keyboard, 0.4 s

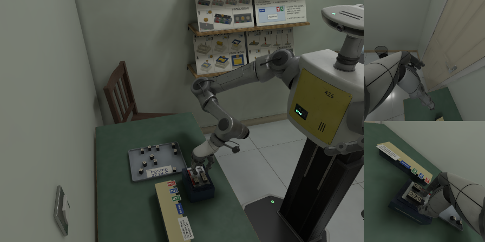R 83 840 753, 0 100 0, -96 0 -27, 16, tips 15 29 134, 16 76 135, 7 47 78, -11 44 71. L 292 356 301, -75 66 3, -20 -27 94, 104, tips 9 10 133, 25 -112 135, 6 -113 135, -11 -113 131. Base. Camera 939, 0 61 80, 100 0 0

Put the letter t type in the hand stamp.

R> a21 r36 w12 k2 e4 l1 x5 thumb 0 4 -1 index 0 -6 -2 middle 0 0 2
